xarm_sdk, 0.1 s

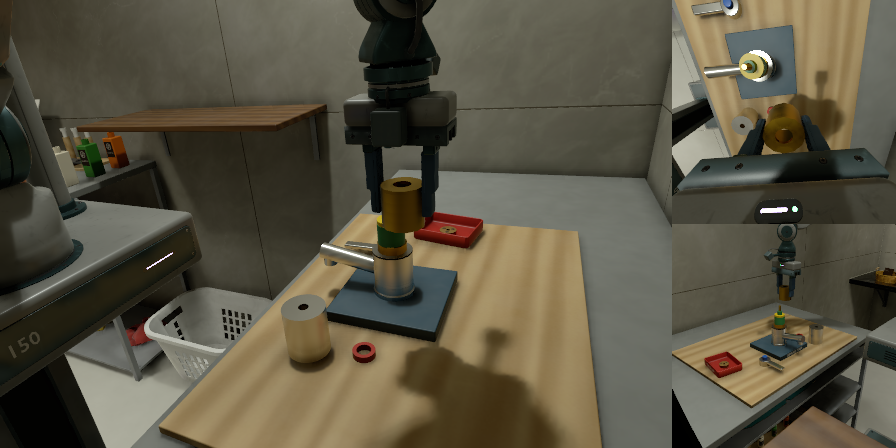R 532 195 207, 0 0 -100, 100 0 0, 49. Base. Camera 681 -249 392, -43 81 -40, 90 43 -10
arm.set_servo_cartesian([532.0, 194.9, 207.3, -179.8, -0.3, 90.1])
arm.set_gripper_position(382)
base.move(0.0, 0.0, 0.0)

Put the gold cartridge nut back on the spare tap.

arm.set_servo_cartesian([521.0, 213.9, 224.9, -179.9, -0.5, 117.6])
arm.set_gripper_position(305)
